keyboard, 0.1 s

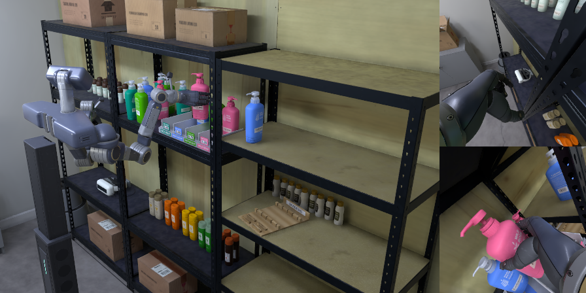R -100 580 2188, 41 22 89, 91 -1 -42, 83, tips 15 -1 125, 20 97 126, 3 96 126, -13 96 122, -27 95 107. L -721 890 2559, 45 85 27, 66 -11 -74, 42, tips 15 -7 125, 15 -86 125, 6 -43 74, -10 -40 66, -21 -40 60. Base. Camera 1139, 0 37 93, 100 0 0

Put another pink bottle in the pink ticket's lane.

R> d15 f3 s17 e2 x15
